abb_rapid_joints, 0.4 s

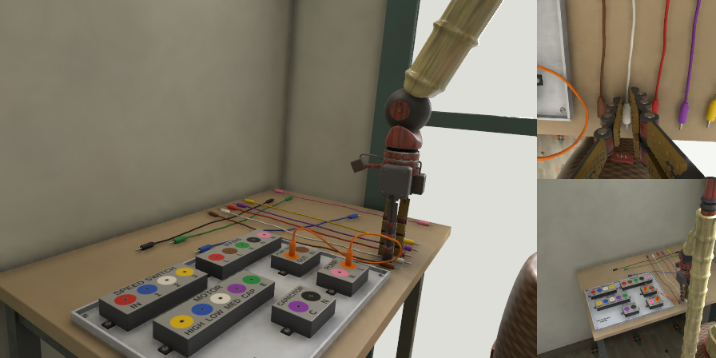R joints -4 -2 38 118 0 26 171, 404 28 19, -1 0 -100, 23 -97 0, 9. Torso joints 140. Camera 107 736 316, 65 -73 -22, -74 -67 6
MoveAbsJ [-4.2,-2.4,38.3,118.1,-0.1,26.3,170.9], vmax, fine, tool0;
g_MoveTo 9.5;
Set_torso [139.5];

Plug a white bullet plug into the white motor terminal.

MoveAbsJ [-5.5,-9.3,33.8,120.7,1.7,32.7,155.0], vmax, fine, tool0;
g_MoveTo 0.0;
